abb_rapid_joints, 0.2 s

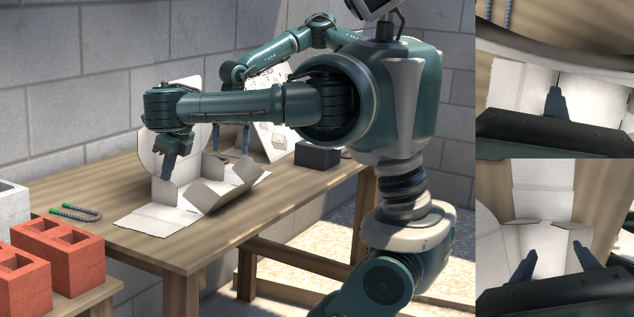R joints 106 24 -117 97 -78 69 -42, 460 -91 903, 1 -1 -100, -95 -32 -1, 71. L joints 84 32 -96 95 -110 75 -110, 522 117 867, 26 1 -97, 5 -100 1, 0. Torso joints 371. Base. Camera -424 1324 1398, 50 -82 -30, -85 -53 4
T_ROB_R: MoveAbsJ [105.5,24.2,-117.0,96.6,-77.9,68.7,-41.8], vmax, fine, tool0;
T_ROB_R: g_MoveTo 70.7;
T_ROB_L: MoveAbsJ [83.8,31.6,-96.1,95.0,-110.2,75.2,-109.8], vmax, fine, tool0;
T_ROB_L: g_MoveTo 0.0;
Set_torso [371.2];
Set_base [0.0,0.0,0.0];

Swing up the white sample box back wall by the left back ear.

T_ROB_R: MoveAbsJ [106.9,28.2,-118.5,101.2,-78.7,67.8,-32.1], vmax, fine, tool0;
T_ROB_L: MoveAbsJ [82.7,31.1,-96.9,93.5,-111.1,74.0,-110.2], vmax, fine, tool0;
Set_torso [370.4];
Set_base [-0.1,0.0,0.0];
